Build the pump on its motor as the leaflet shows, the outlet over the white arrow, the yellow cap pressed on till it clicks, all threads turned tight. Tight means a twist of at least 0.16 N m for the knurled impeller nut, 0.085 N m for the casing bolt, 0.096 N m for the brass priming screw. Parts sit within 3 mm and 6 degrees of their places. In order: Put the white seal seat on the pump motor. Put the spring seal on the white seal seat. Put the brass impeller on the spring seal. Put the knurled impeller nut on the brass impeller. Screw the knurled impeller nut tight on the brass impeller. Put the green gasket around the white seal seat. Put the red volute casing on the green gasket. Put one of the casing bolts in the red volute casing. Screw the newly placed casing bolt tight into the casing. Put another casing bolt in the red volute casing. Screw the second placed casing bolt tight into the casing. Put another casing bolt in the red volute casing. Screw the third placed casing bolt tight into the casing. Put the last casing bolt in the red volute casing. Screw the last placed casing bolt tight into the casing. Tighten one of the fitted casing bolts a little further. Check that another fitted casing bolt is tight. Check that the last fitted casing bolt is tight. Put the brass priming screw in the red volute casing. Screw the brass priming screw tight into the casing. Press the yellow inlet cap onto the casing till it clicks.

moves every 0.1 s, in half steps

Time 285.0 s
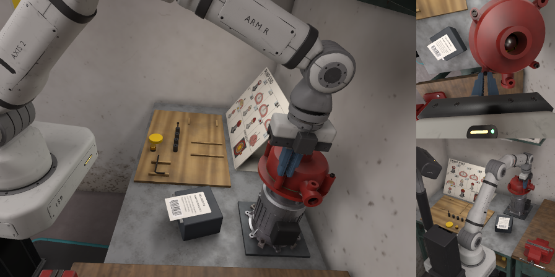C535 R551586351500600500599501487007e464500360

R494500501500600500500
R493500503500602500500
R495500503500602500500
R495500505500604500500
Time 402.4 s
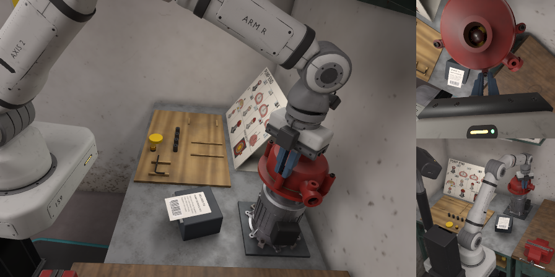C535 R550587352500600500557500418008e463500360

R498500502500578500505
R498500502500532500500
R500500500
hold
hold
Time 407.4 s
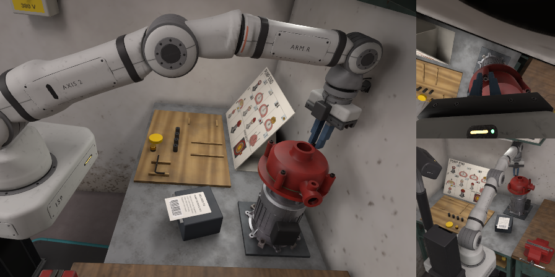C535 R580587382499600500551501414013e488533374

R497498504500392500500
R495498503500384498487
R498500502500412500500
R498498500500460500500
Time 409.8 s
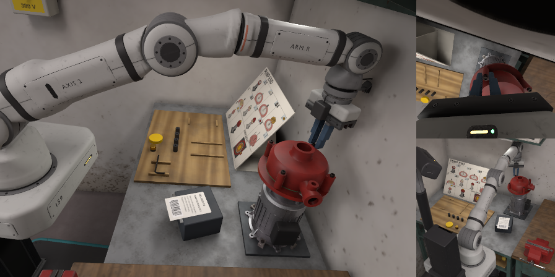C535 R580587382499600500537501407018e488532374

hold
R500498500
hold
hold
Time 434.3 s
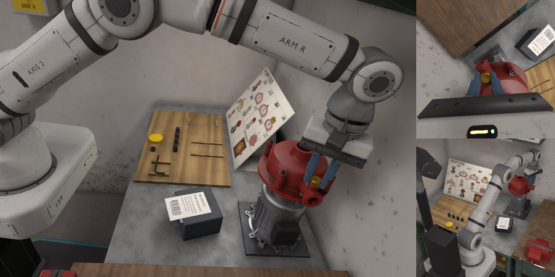C535 R565585345500600501418499558021e475513356

R500498498500606500510
R500498498500566500507
hold
R498500500500504502500
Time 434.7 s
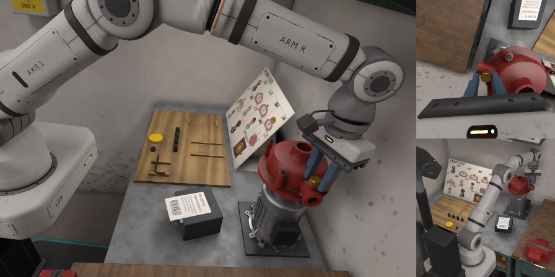C535 R566585345500600501457499590028e475513356

hold
hold
hold
R500500500500452498500
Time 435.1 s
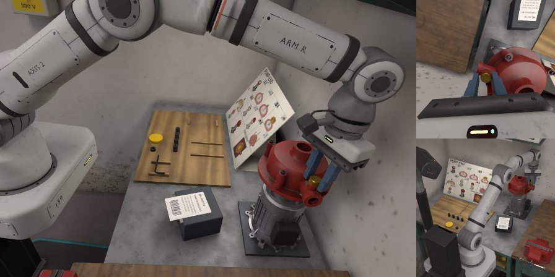C535 R565585345499600501457499590028e476513356

R500500500500404498500
R500498500500388500500
R500498500500388500500
R500500500500386500500
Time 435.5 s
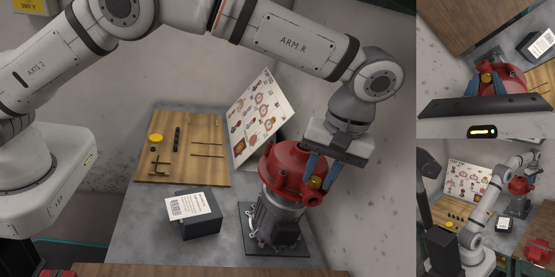C535 R566585345499600501406499535028e475513356

R498500500500386500500
R498500500500388500500
R500500500500388500500
R500498500502386500500
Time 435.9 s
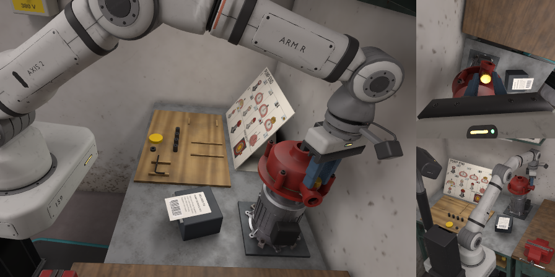C535 R566585345500600500412500452028e475513356

R500500500502386500500
R500500500500388500500
R500500500500388498500
R500498502500386498500
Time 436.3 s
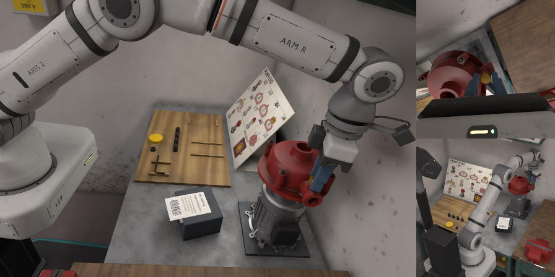C535 R566585345500600501478501402028e475513356

R498498500500386500500
R498500500500388500500
R500500500500388500500
R500500500500386500500
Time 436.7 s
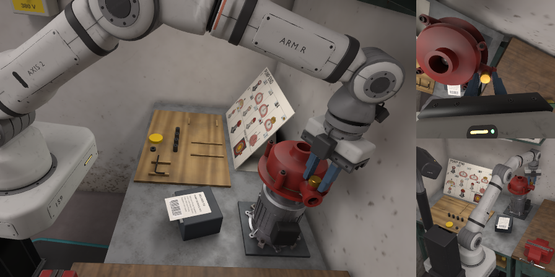C535 R565585345499600501559501419028e475513356

R500500500500386500500
R500500500500388498500
R500498500500388498500
R498498500500386500500
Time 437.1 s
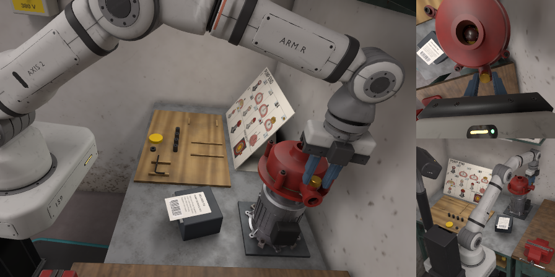C535 R566585345500600501600501491028e475513356

R500500500500386500500
R500500500500388498500
R500498500500396498471
R498498500500434500500
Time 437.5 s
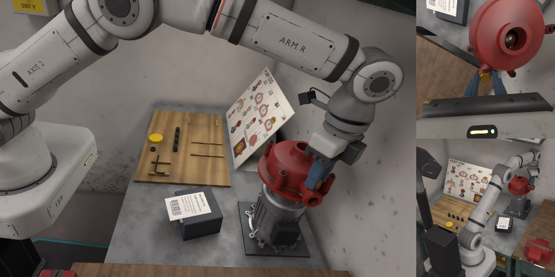C535 R566585345500600501574500568028e475513356

R500500500500476500500
hold
hold
hold
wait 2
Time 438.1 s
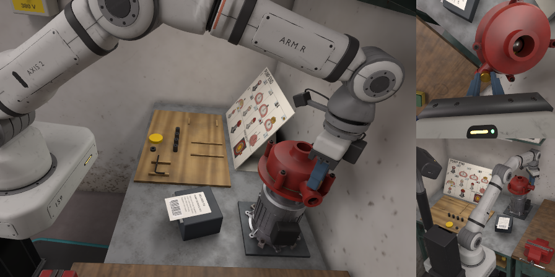C535 R565585345499600501566500575021e475513356

R500500500500548500500
R500500500500594500500
R500500500500612500500
R500500500500612500500
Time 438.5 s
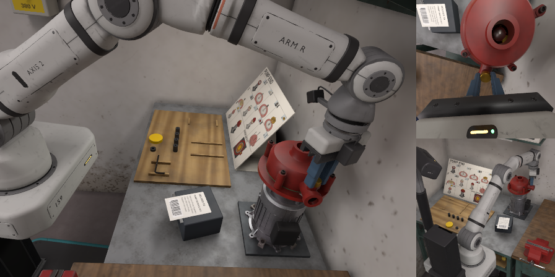C535 R565585345500600501596500529021e475513356

R500500500500612500500
R502500500500614502500
R502500500500614502500
R502500500500612500500
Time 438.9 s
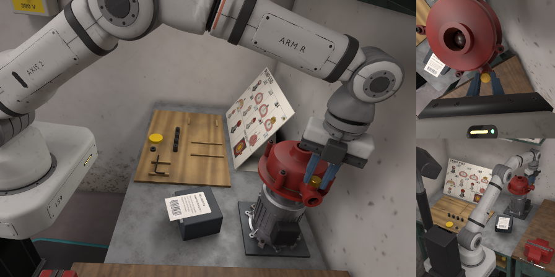C535 R565585345499600501585501447021e475513356

R502500500500612500500
R502500500500614500500
R502500500500614500500
R502500500500614500500
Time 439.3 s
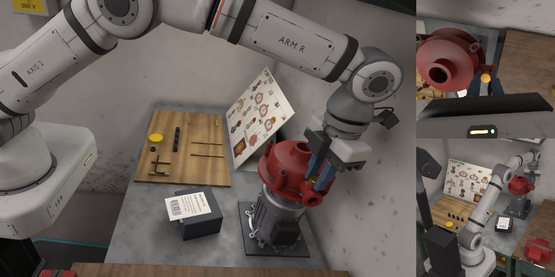C535 R565585345500600501516501401021e475513356

R502500500500612500500
R502500498500612502500
R502500498500614502500
R502500498500614500500
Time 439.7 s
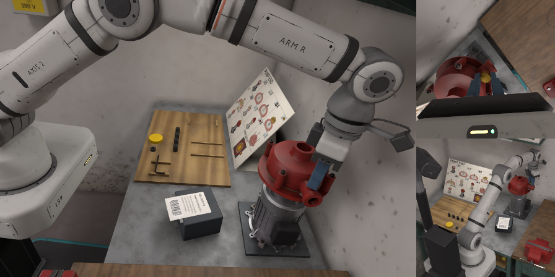C535 R565585345499600501436500423021e475513356

R502500498498614500500
R502500498498614500500
R502498498498614500500
R500498500500614500500
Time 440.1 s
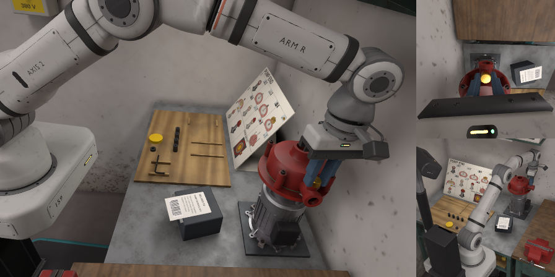C535 R565585345499600500400499497022e475513356

R500498502500614500500
R502500500500616500500
R500500498500616500500
R500500498500606500510
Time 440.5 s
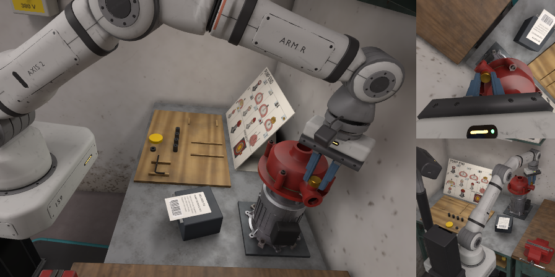C535 R565585345499600501432499573022e475513356

R500500500500568500507
hold
hold
hold
hold
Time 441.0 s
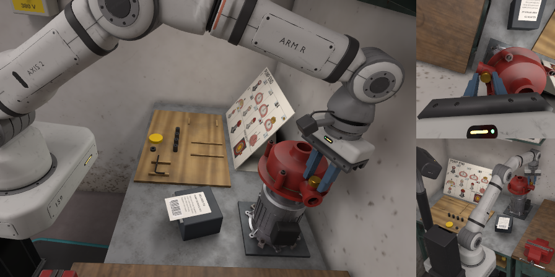C535 R565585345499600501456499590029e475513356

R500498500500470500500
R500498500500442500500
R500500500500430500500
R500500500500434500471
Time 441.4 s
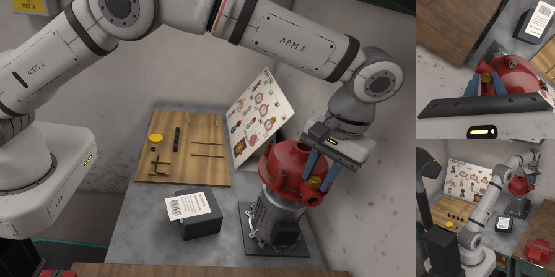C535 R566585345499600501428499570029e475513356

R500500500500458500500
hold
hold
hold
hold
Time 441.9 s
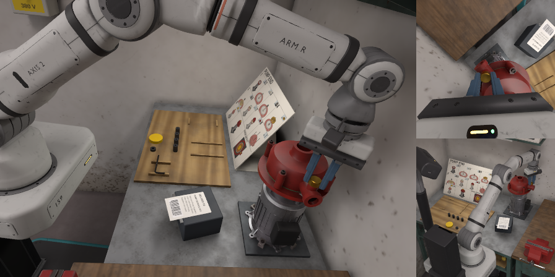C535 R565585345499600501417499555021e476513356

R500500498500530500500
R500500498500560500500
R500500500500572500500
R502500500498570500500
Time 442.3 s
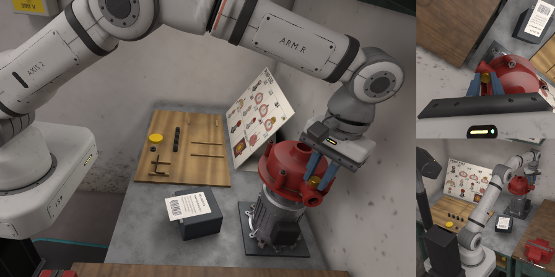C535 R565585345499600501440499580022e475513356

R500500500500544500500
R500500498500518500500
hold
hold
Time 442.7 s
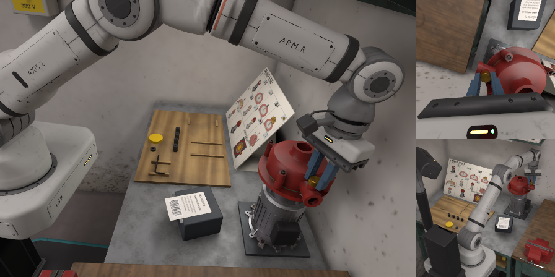C535 R565585345499600501457499590021e475513356

R500500498500500500510
hold
hold
hold
hold
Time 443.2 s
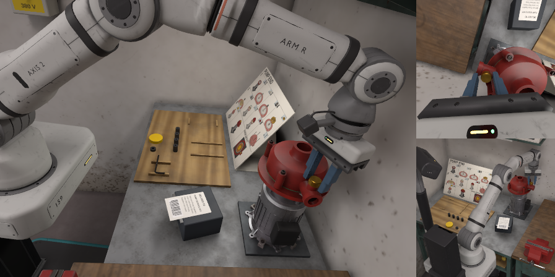C535 R566586345499600501457499590031e476513356

R498498502
hold
hold
hold
R500478500
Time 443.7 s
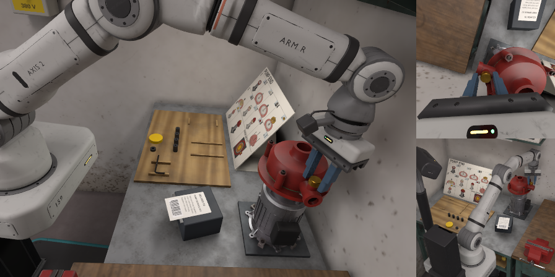C535 R565585345499600501457499590031e475513356

R495458507500496500534
R472456531500482500500
R449468558500466500500
R436482571500456500500
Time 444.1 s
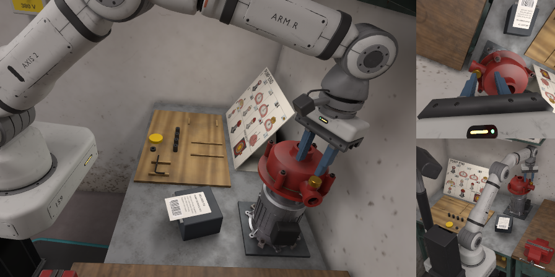C535 R560578352499600501445499584043e469506360

R433494577500454500500
R432504579500452500500
R430508579500452500500
R431514577502452500500
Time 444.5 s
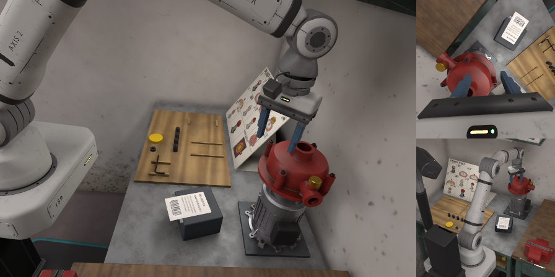C535 R545578369500600500419500559065e457494367

R433522575502452500500
R435532573500452500500
R436538571500452500500
R436544569502452502500
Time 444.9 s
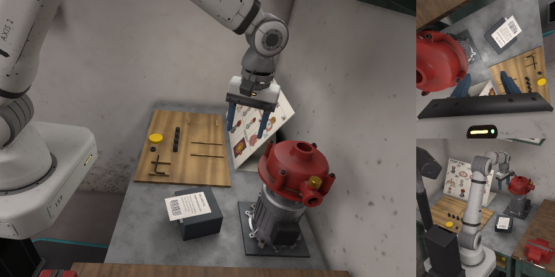C535 R530585385500600500403500525065e447489373

R438546570502452502500
R440550570500452500500
R440550568500454500500
R438550568502454500500
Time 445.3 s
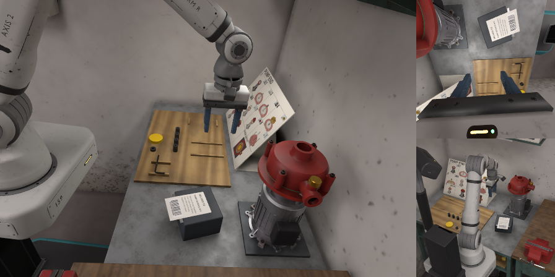C535 R517596400500600500401500489065e443487379

R438550568502454500500
R438550568500454500500
R438552568500452500500
R438552568502452500500
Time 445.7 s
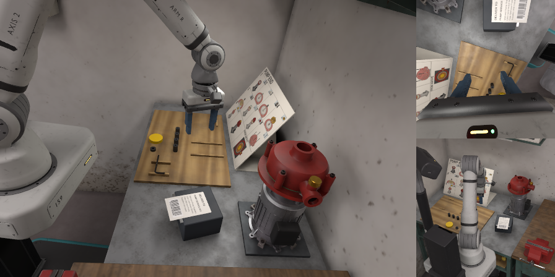C535 R504607414500600500411500455065e441487386

R438550568502454500500
R438550568502454500500
R438550570500452500500
R438550568500452500500
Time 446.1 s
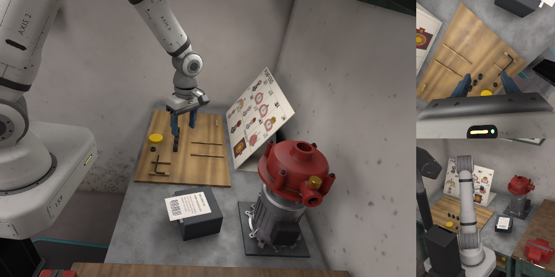C535 R491618429500600500432500426065e441490396

R438550568502454500500
R438552568502454502500
R438552568500454500500
R438550568500452500500
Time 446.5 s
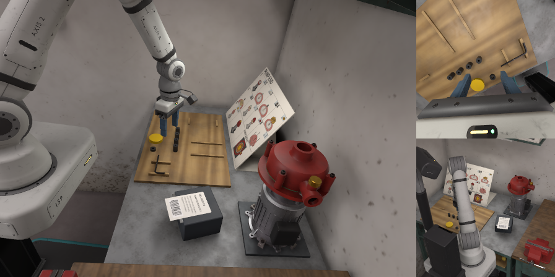C535 R477629444500600500462500407065e440495408

R438550568502452500500
R443548565502456500500
R449546558502460500500
R464540538502474500500
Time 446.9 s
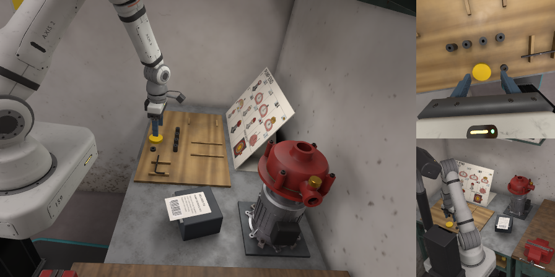C535 R465640458500600500495500400065e438501421

R482532519500488500500
R495518505
hold
R500500500
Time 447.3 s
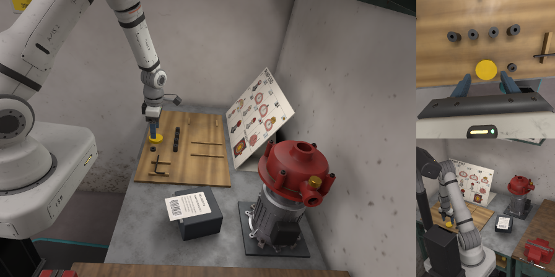C535 R463645460500600500501500400065e438505425

hold
R502502500
R505514497
R507528495
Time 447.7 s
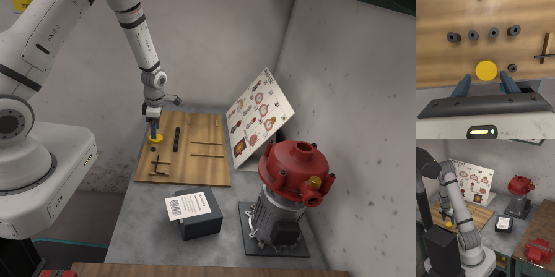C535 R463646460500600500501500400065e439505425

R505536497
R500532498
R498520498
hold
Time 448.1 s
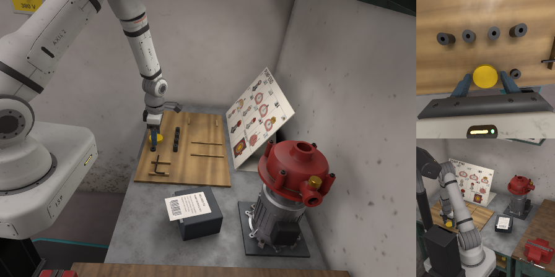C535 R464652460500600500500500400065e442510428

hold
R500498500500500500460
R500500500500500500460
R500500500500500500460
hold
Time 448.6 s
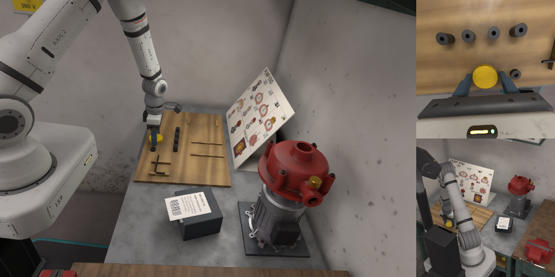C535 R464652459500600500500500400057e442510428

R500500500500500500460
R500500500500500500490
R500500500500500500490
R500500500500500500490
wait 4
R502476500
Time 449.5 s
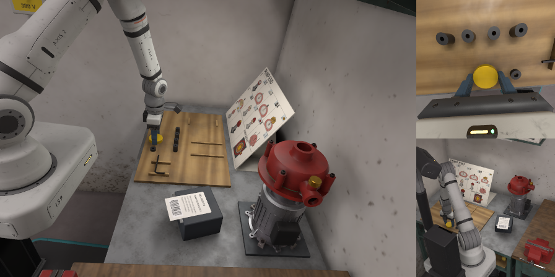C535 R464652459500600500501500400054e442510428

R505450497
R515428483
R529418467500500498500
R546424450
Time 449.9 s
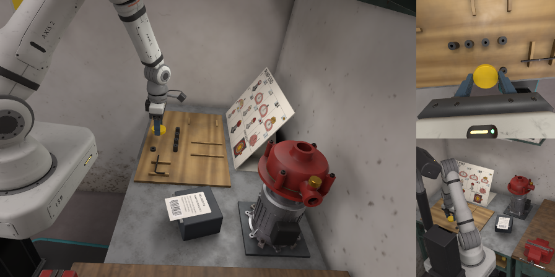C535 R468636454501600501501501400054e438500419

R556436437499500496500
R562442432499500494500
R562442432499500494500
R562442432499500496500
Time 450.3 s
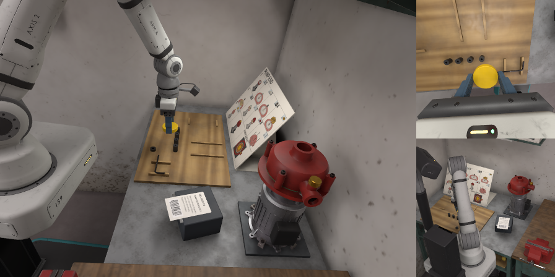C535 R481623440504600501501501400054e438492404

R563444433499500496500
R562444432499500494500
R560444432499500494500
R562442432499500494500
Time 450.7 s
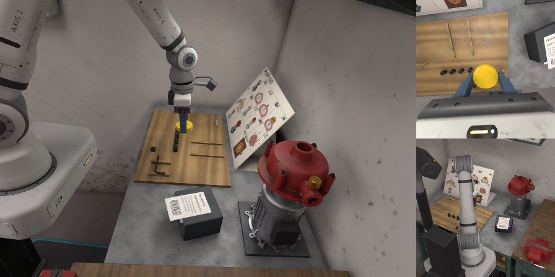C535 R494611425508600501501501400054e436487392

R563444433499500496500
R562444432499500496500
R560444432499500494500
R562442432499500494500
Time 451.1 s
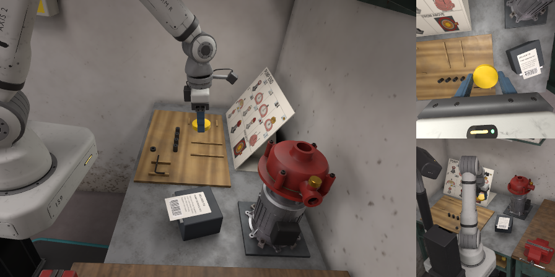C535 R508599410512599501501501400054e435484383

R562444432499500496500
R562444432499500496500
R560444432499500494500
R560444432499500494500
